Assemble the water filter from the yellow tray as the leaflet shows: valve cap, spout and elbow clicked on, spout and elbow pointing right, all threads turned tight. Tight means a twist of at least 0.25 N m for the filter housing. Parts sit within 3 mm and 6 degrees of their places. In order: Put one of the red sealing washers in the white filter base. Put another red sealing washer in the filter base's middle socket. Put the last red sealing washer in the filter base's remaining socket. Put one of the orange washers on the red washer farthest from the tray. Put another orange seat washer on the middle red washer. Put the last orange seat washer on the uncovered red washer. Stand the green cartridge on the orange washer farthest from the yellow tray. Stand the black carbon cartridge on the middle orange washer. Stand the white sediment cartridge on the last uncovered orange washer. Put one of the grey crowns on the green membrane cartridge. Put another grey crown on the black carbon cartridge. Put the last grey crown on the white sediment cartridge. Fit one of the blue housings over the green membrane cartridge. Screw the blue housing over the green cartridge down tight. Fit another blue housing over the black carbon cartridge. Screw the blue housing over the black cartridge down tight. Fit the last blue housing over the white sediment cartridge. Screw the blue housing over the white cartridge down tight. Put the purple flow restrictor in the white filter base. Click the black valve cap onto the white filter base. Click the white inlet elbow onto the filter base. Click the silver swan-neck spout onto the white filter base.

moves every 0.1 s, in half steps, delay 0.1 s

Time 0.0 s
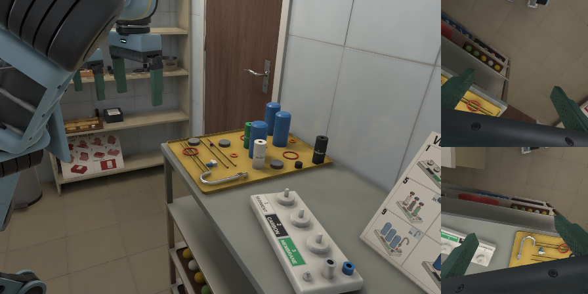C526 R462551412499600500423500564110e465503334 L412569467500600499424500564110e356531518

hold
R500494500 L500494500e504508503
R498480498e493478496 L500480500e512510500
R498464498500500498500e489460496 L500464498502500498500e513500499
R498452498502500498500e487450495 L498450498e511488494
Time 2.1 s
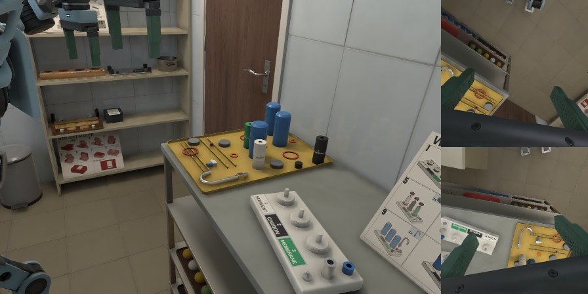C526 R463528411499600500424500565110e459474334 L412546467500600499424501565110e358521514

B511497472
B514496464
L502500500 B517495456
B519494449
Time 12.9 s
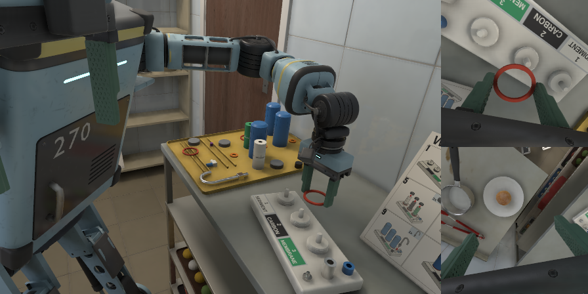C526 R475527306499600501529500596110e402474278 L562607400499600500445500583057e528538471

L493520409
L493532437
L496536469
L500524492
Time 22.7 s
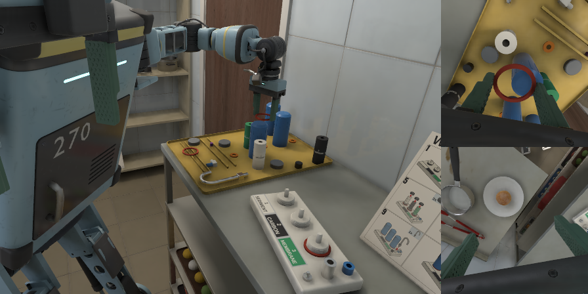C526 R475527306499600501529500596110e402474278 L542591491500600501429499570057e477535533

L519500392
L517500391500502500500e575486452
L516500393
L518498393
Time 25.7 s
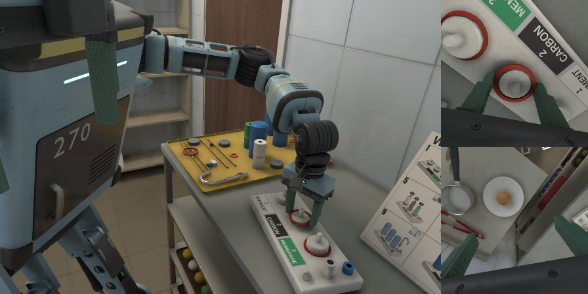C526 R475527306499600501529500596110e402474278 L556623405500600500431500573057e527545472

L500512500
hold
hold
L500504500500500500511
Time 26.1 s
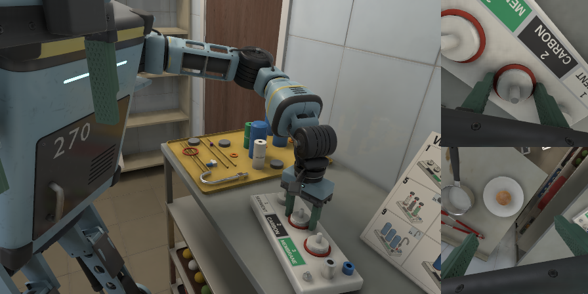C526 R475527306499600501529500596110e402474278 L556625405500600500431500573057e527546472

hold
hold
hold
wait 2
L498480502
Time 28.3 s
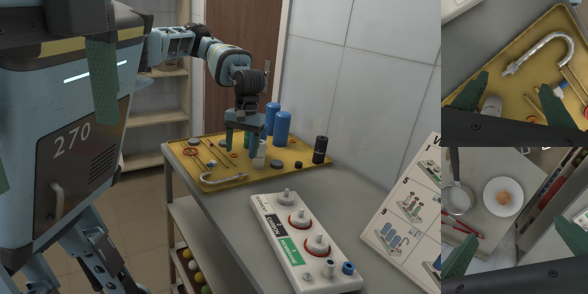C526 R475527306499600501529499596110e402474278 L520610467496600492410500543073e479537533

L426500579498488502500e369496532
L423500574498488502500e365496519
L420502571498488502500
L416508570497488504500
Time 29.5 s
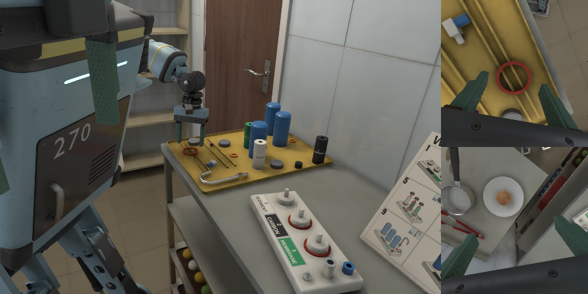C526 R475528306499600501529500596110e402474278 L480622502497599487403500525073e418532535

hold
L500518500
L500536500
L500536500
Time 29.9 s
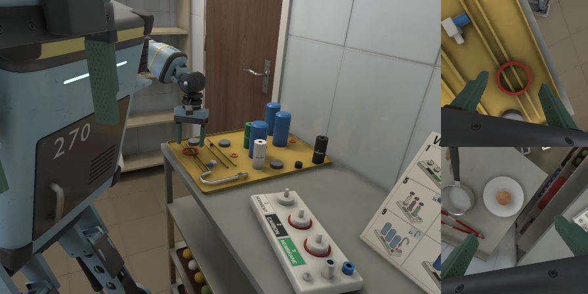C526 R475527306499600501529499596110e402474278 L480623502497599487403500524073e419532535

L500526500
Le504510501
L500502500
hold
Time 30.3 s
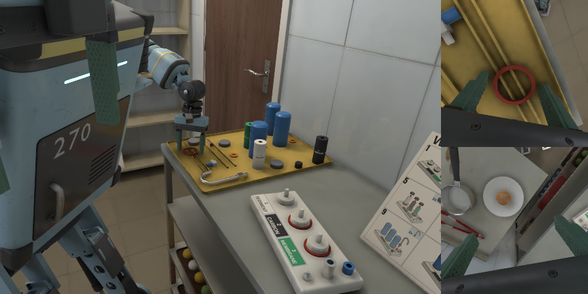C526 R475527306499600501529500596110e402474278 L480629502497599487403500525073e422534536

L498502500500500500480
hold
L500500500
hold
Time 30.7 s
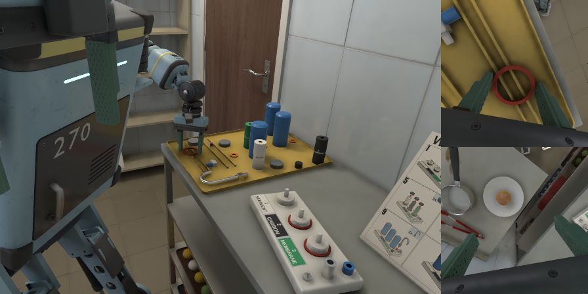C526 R475528306499600501529500596110e402474278 L480629502497599487403500524058e421534536

hold
L500500500500500500494
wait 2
L500478500
L505454497
L519436490e493490496
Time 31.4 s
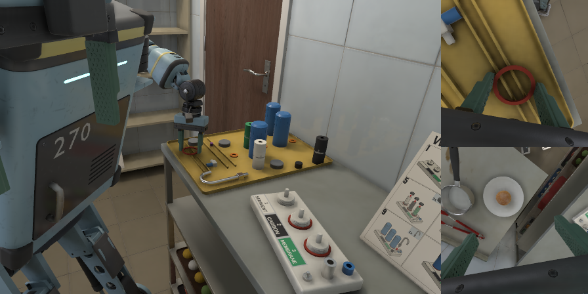C526 R475527306499600501529500596110e402474278 L480627502497599487403500524058e421533536

L537426481e510500502
L560434468500502500500e546508514
L578450457500504500500e588514520
L587466447500506502500e610518521
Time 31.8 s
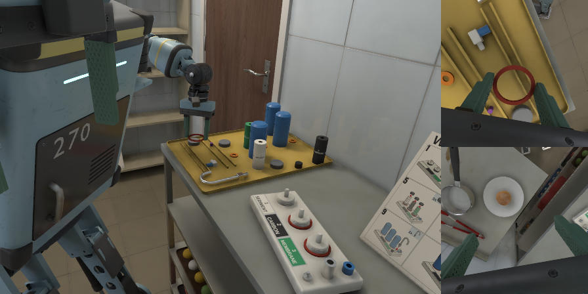C526 R474527306499600501529500596110e402474278 L487613498497599487403500525058e424532537

L590474441500506500500
L586484438500506500500
L584488432498506500500
L580494429498506498500
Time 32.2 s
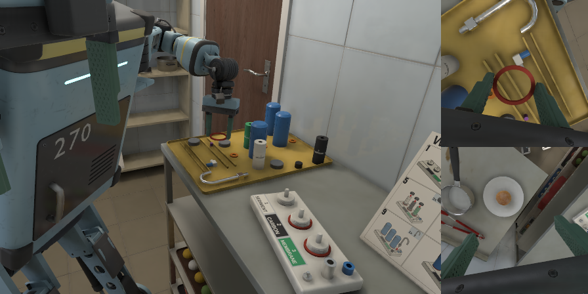C526 R475527306499600501529500596110e402474278 L507607486495599487404499529058e450535539

L579496427500506498500
L572498421500506500500
L568500418500506500500
L565500415500508498500e603496448
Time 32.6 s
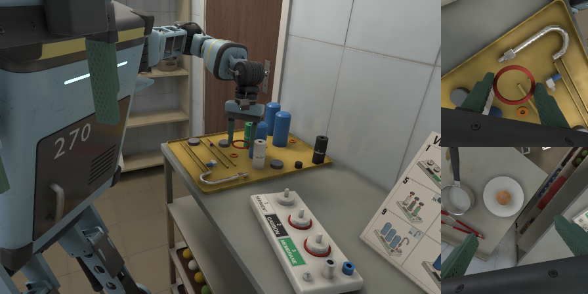C526 R475527306499600501529500596110e402474278 L524606469495599487406499534058e477536534

L561500413500508498500e596496440
L560498410498508498500e589498435
L552502409498508500500
L550500406500508500500
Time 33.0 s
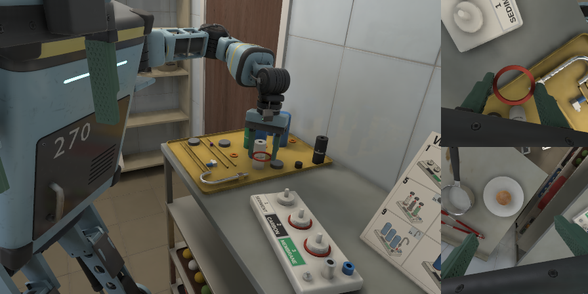C526 R475527306499600501529500596110e402474278 L538606450494599488408500539058e499536520

L546504407500508498500
L540524416
L533542429498504500500
L521548459
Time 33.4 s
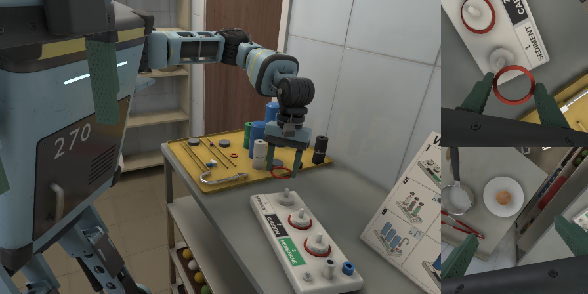C526 R475527306499600501529500596110e402474278 L548608430494599488410500544058e515538503

L506544489
L500528502500500498500
hold
hold
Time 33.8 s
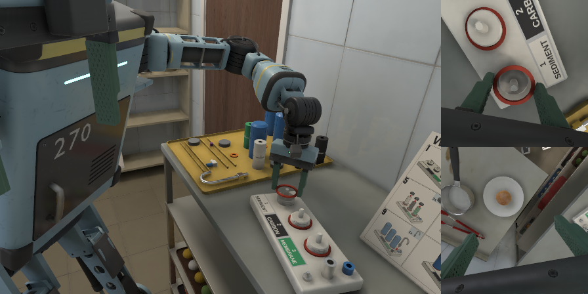C526 R475527306499600501529500596110e402474278 L550617425494599488411500545058e518542497

L500500502
hold
hold
hold
L500500502
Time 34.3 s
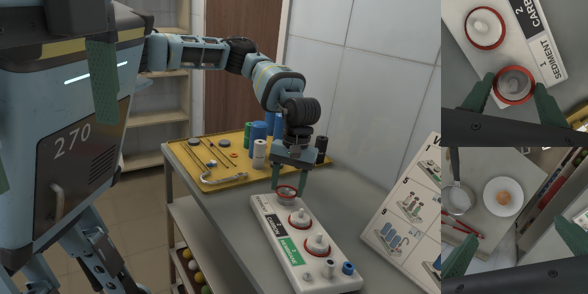C526 R475527306499600501529500596110e402474278 L550617425494599488411500545058e518542497

hold
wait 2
L502510500
L502518498
L500518498
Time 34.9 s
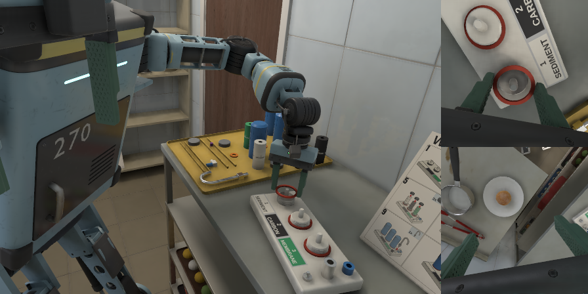C526 R475527306499600501529500596110e402474278 L550618425494599488411500545058e518542497

L500514500
L500514500
L500514498
L500516498
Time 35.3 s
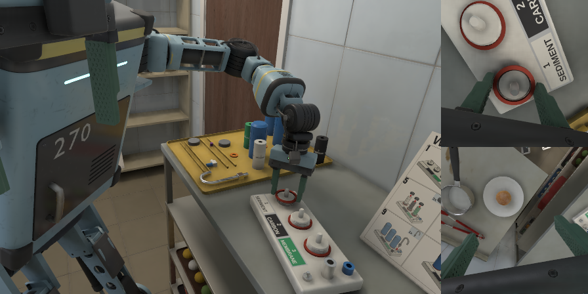C526 R475527306499600501529500596110e402474278 L551622425494599488411500545058e518544496

L500518500e501500496
L500512502
hold
hold
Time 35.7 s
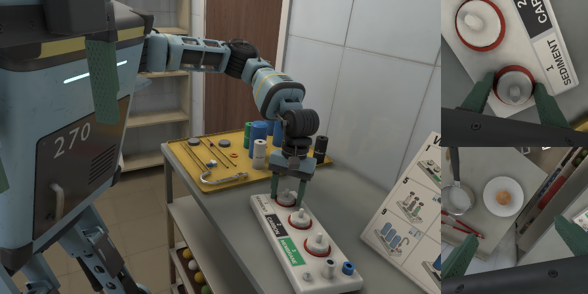C526 R475527306499600501529500596110e402474278 L551625425494599488411500545058e518544496

hold
L500502500500500500510
hold
hold
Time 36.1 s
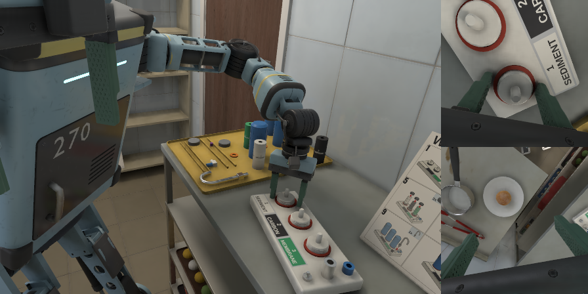C526 R475528306499600501529500596110e402474278 L551625425494599488411500545067e519545495

hold
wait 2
L498480502
L497456505500500500476
L495430515500504498500
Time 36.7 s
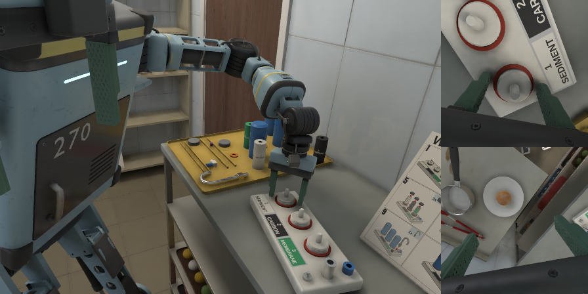C526 R475528306499600501529500596110e402474278 L550622425494599488411500545068e518544496

L488418530502510498500
L479420551504516499500
L471434570507520497500
L468450583507524495500
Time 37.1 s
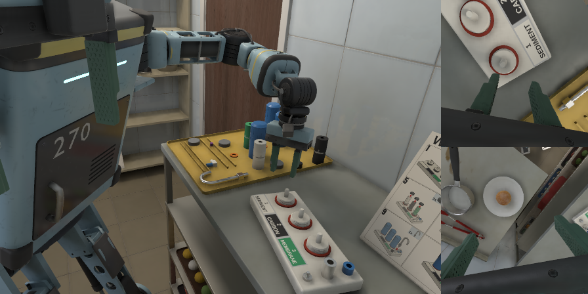C526 R475527306499600501529499596110e402474278 L547605434495599491415500553044e514537504

L465464591509528496500
L462478596509530496500
L461486598507530495500
L461494600508530493500
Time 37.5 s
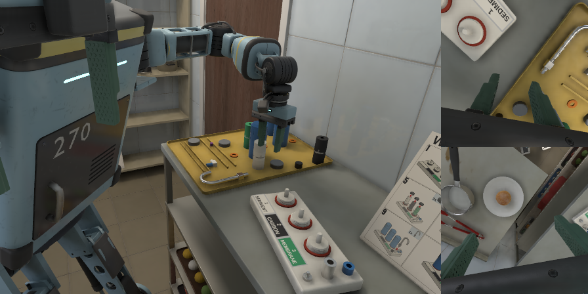C526 R475528306499600501529499596110e402474278 L539598454498600497428501570044e501534518

L463498599508530493500
L463506597508530493500
L463512599508528493500
L462520594506528493500
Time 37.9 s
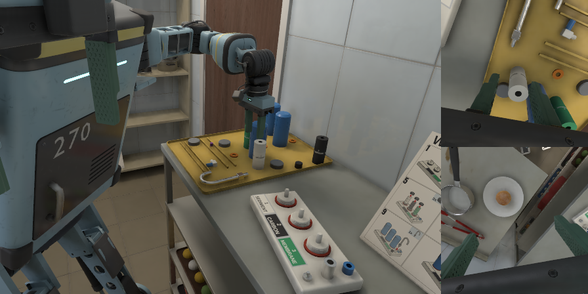C526 R475527306499600501529499596110e402474278 L531598476504600502446500584044e481535532

L465528591504528493500e397512534
L468544585504526493500e403514523
L472558576504524493500
L478572559503518495500
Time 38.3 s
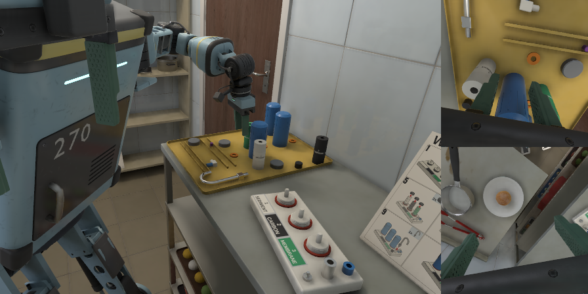C526 R475527306499600501529499596110e402474278 L523606495511599503465501594044e459537539

L484582539503512496500
L492568519
L498550508500502498500
L500526502
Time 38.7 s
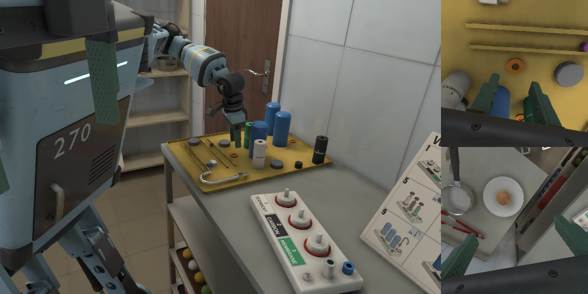C526 R475527306499600501529500596110e402474278 L520621502513599504472500596044e453537539

hold
hold
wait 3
L500500498
hold
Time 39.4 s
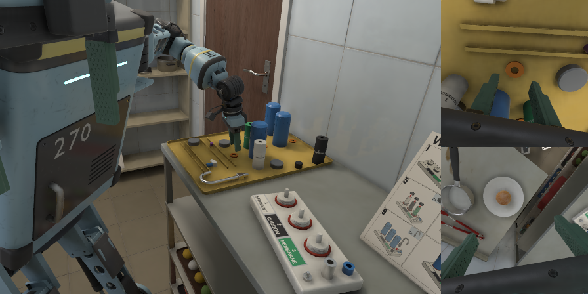C526 R475527306499600501529500596110e402474278 L520623503514599504472500596044e454536539

hold
hold
L500520498e511508498
L500538498e519506498
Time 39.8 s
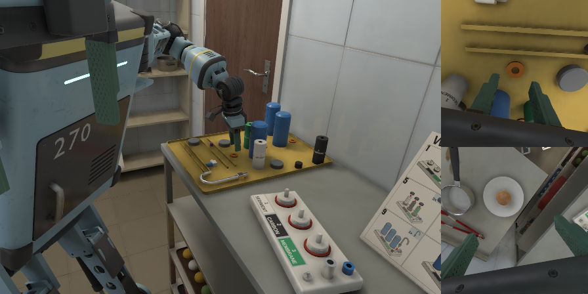C526 R475527306499600501529500596110e402474278 L520624502514599504472500596044e454536539

L500538498e519504498
L498528500
L500512500
hold
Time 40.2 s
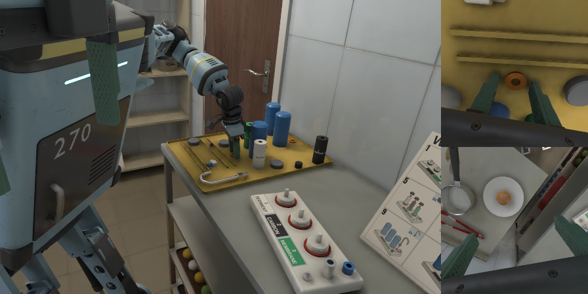C526 R475528306499600501529500596110e402474278 L520631502513599504472500596044e458538539

L500500500
L500502500500500500480
hold
hold
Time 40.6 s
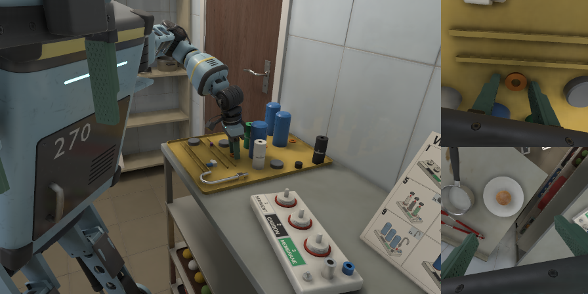C526 R475527306499600501529500596110e402474278 L520631502514599503472500596034e458538539

L500500502
hold
L500500500500500500496
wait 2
L500480500
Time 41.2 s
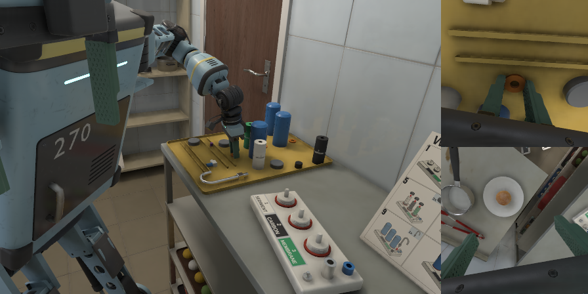C526 R475527306499600501529500596110e402474278 L520631502514599504472500596027e458538539

L500456498
L502434488
L509420477
L517420459e511506498
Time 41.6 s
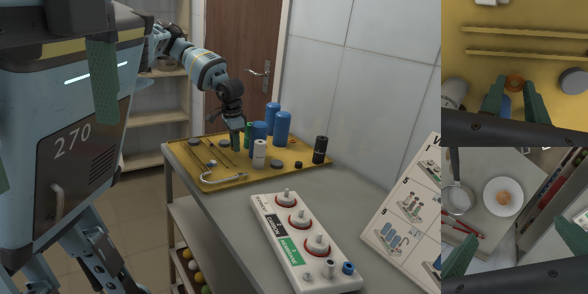C526 R475527306499600501529500596110e402474278 L520623501514599503472501596027e454537539

L521430437
L529448420
L533466409500502500500
L534482405
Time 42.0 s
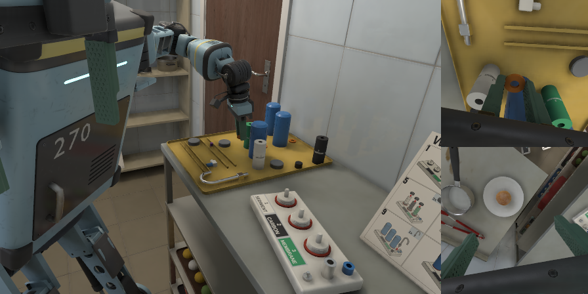C526 R475527306499600501529500596110e402474278 L525607488514599504472500596027e462537538

L535490401500502500500
L535496403
L535498403e602492442
L533500401e597490435
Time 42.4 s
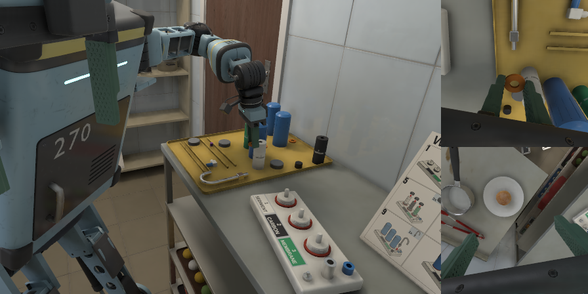C526 R475527306499600501529500596110e402474278 L532605467513599504474500596027e485536530

L535500401500502500500e593492427
L535500403e583496425
L535498403498502500500e574496421
L533498403
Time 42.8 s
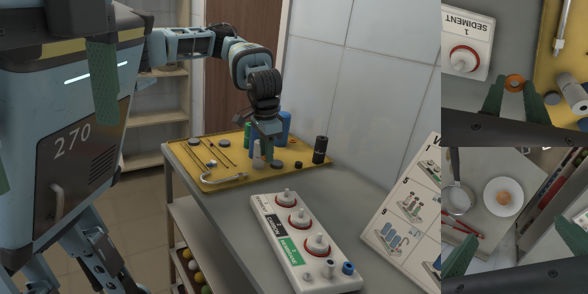C526 R475528306499600501529500596110e402474278 L540605445513599504474499597027e506535514

L533500401498502498500
L535500401
L535500403500502500500
L535500403
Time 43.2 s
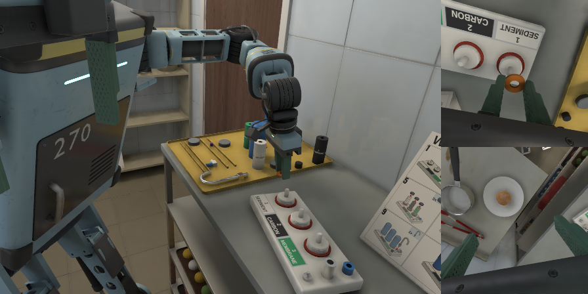C526 R475527306499600501529500596110e402474278 L548605424513599503475500597027e520535495

L533500403
L533500403e524500403
L534504405498502498500e519502402
L534512407
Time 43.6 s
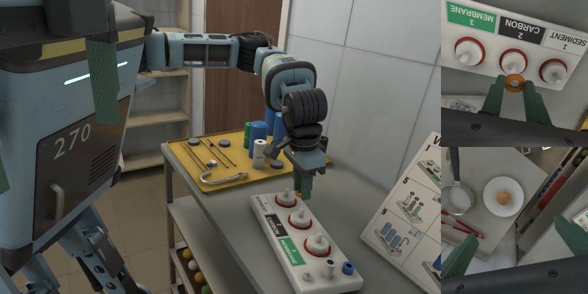C526 R475527306499600501529500596110e402474278 L555605402513599504476499597027e527535473

L528524416500502500500
L520528443
L510532471
L506522493
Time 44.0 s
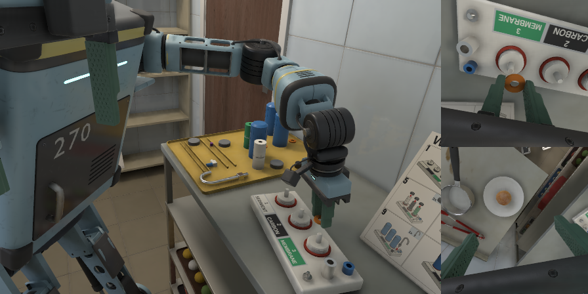C526 R475528306499600501529500596110e402474278 L561609384513599504477499597027e529539454

hold
hold
hold
L496510499
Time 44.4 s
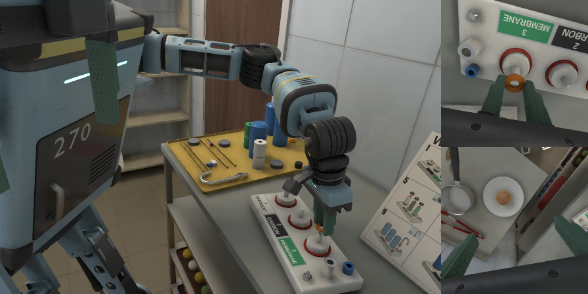C526 R475527306499600501529500596110e402474278 L562612383513599503477500597027e529540453

L494520499
L496522499
L500516500
L500516500
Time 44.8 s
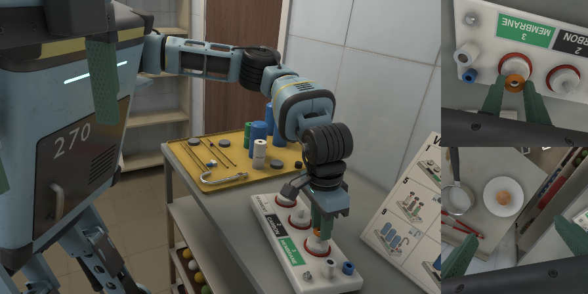C526 R475528306499600501529500596110e402474278 L561615383513599503477500597027e529542452

L500520500
L500524500
L500522500
L500514500
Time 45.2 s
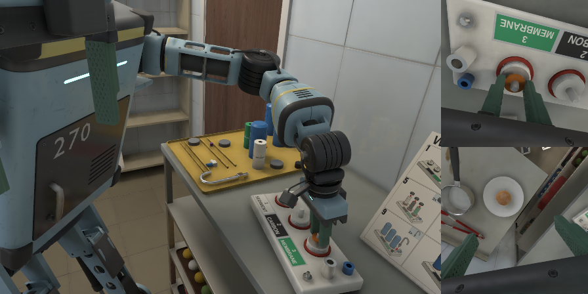C526 R475527306499600501529500596110e402474278 L561619383513599503477500597027e528544452

hold
L500502500502500500500
hold
hold
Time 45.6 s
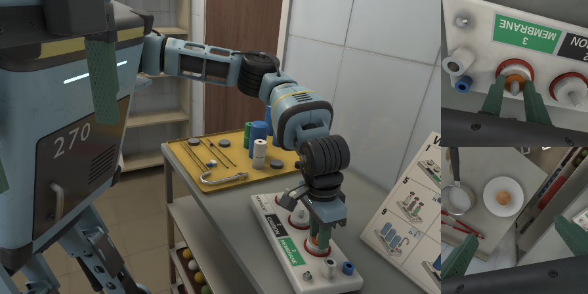C526 R475527306499600501529500596110e402474278 L561621383513599503477500597027e528545451

L500504500500500500512
hold
hold
hold
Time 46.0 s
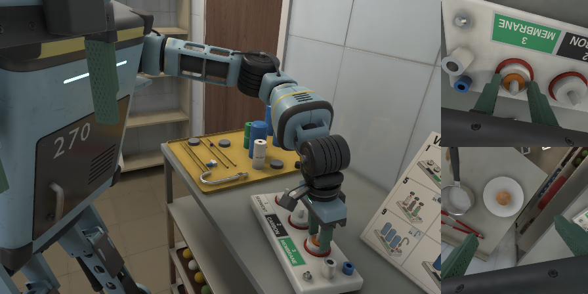C526 R475527306499600501529500596110e402474278 L561621383513599504477499597039e528545451

hold
hold
L500480500
L500454502500500500537
L501426516
